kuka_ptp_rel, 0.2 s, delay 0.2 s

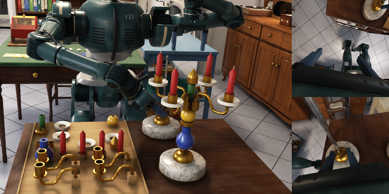R joints 86 12 -98 70 -47 47 -63, 500 122 83, -13 75 -64, 98 17 0, 37. L joints 136 77 -99 135 -56 107 -117, 260 282 253, 0 0 -100, 0 -100 0, 110. Torso joints 322. Base. Camera 1524 -162 543, -91 21 -36, 19 98 7

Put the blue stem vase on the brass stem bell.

R: PTP_REL {A1 1.76, A2 5.74, A3 0.56, A4 2.59, A5 0.39, A6 2.09, A7 0.31}
R: GRIP(38.9)
L: PTP_REL {A1 -0.05, A2 0.05, A3 -0.03, A4 -0.06, A5 -0.07, A6 0.01, A7 -0.11}
